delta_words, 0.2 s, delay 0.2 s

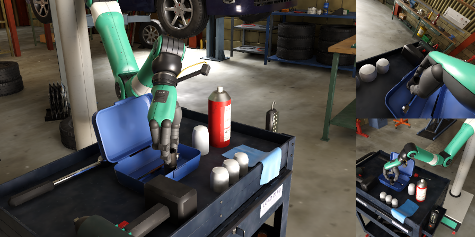R -33 418 810, 7 100 -3, -32 -1 -95, 15, tips 21 33 153, 23 81 154, 9 55 79. Camera 1476, -1 37 93, 100 3 0

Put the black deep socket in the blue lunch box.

R down 8 tipaway 0 open 1t500499500i500501500m500500500
